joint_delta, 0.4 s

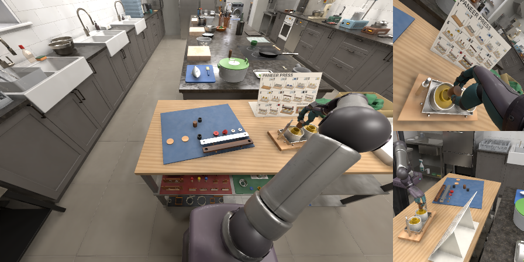R joints 50 41 0 64 31 50 -58, 543 -436 1005, 0 0 -100, 99 -13 0, 22, tips 15 27 124, 24 63 126, 7 65 125, -10 43 56, -22 42 51. Torso joints 627. Base. Head 0 48. Camera 21 151 1511, 67 0 -74, 0 -100 0

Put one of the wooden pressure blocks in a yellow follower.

R505508498516525490477485t502521494i498488496m500491496r500500500l500500500 B500500500
